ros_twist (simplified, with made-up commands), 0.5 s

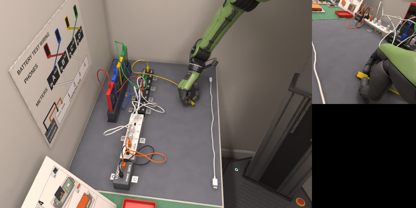R 96 -461 3, 21 38 -90, 92 -39 5, 3, tips 15 32 105, 19 58 108, 6 43 74, -10 41 66. Base. Camera 838 -174 824, -58 -37 -73, -54 84 0

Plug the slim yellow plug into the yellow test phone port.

twist: {linear: {x: 0.001, y: 0.000, z: -0.003}, angular: {x: 0.00, y: 0.00, z: -0.02}}
gripper: {position: 0.000}
thumb: {thumb_x: 0.005, thumb_y: 0.012, thumb_z: 0.000}
index: {index_x: 0.000, index_y: 0.000, index_z: 0.000}
middle: {middle_x: 0.000, middle_y: 0.000, middle_z: 0.000}
ring: {ring_x: 0.000, ring_y: 0.000, ring_z: 0.000}
cmd_vel: {linear: {x: 0.000, y: 0.000}, angular: {z: 0.000}}
